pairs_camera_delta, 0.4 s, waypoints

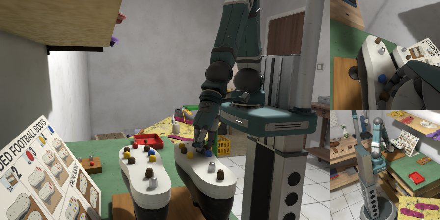R 109 115 644, -1 98 19, -55 15 -82, 11, tips 17 28 107, 17 65 108, 6 44 74. Base. Camera 409, 1 -98 -19

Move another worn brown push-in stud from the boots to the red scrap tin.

position x=+0 y=+0 z=+0 rotation rx=+0.1 ry=+0.0 rz=+0.1 grip=-6 thumb thumb_x=+0 thumb_y=+6 thumb_z=-2 index index_x=+1 index_y=-9 index_z=-2 middle middle_x=+0 middle_y=+0 middle_z=+0 | base forward=+0 left=+0 turn_left=+0.0
